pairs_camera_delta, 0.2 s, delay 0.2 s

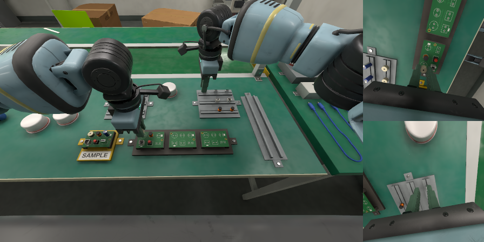R 86 -132 520, 0 59 81, -1 -81 59, 19. L -122 27 403, 0 58 82, 1 82 -58, 16. Base. Head 0 54. Camera 399, 0 -58 -81

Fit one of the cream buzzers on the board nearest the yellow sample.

R: position x=+8 y=-2 z=+15 rotation rx=+0.2 ry=+0.1 rz=-0.1 | L: position x=+0 y=+6 z=+8 rotation rx=-0.1 ry=+0.1 rz=-0.1 grip=-3 | base forward=+0 left=+0 turn_left=+0.0
